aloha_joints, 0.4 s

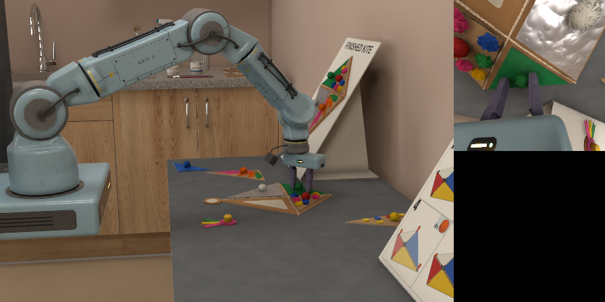R joints -14 62 5 75 -20 51 -40, 661 179 781, 0 0 -100, -74 67 -1, 34. Torso joints 515. Camera 329 -1314 1234, 10 97 -23, 99 -11 -1
[-0.244, 1.086, 0.088, 1.300, -0.353, 0.882, -0.692, 0.47, 0.515]

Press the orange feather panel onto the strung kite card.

[-0.262, 0.994, 0.089, 1.377, -0.353, 0.901, -0.677, 0.47, 0.515]
